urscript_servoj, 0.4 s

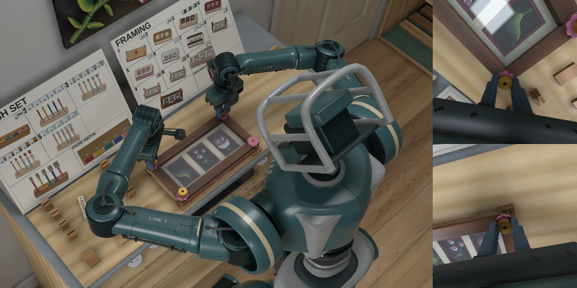R joints 76 32 -77 98 -101 96 64, 464 -115 70, 0 0 -100, 1 -100 0, 24. L joints 88 39 -93 100 -92 86 -83, 465 159 70, -1 -1 -100, -60 80 0, 23. Torso joints 384. Base. Camera -326 693 1588, 39 -39 -83, -67 -74 3
servoj([1.3258, 0.5562, -1.3502, 1.7131, -1.7685, 1.6835, 1.1147]) # right
rq_move(200) # right
servoj([1.5308, 0.6894, -1.6160, 1.7407, -1.6010, 1.5031, -1.4517]) # left
rq_move(201) # left
set_torso([0.384])
set_base([0.000, 0.000, 0.0000])

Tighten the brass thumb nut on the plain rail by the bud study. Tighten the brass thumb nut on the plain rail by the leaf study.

servoj([1.2868, 0.5447, -1.2964, 1.7124, -1.8009, 1.7250, 1.9670]) # right
rq_move(226) # right
servoj([1.5457, 0.6831, -1.6331, 1.7396, -1.5952, 1.5012, -2.3687]) # left
rq_move(226) # left
set_torso([0.383])
